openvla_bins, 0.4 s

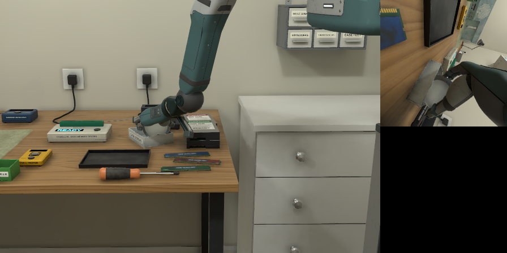R -109 -3 1434, 2 25 97, -100 5 1, 82, tips 15 -5 125, 21 94 125, 4 91 125. Camera 444, 0 -96 -27

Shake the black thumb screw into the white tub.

128 130 122 160 118 128 179 128 128 128 128 128 128 128 128 128
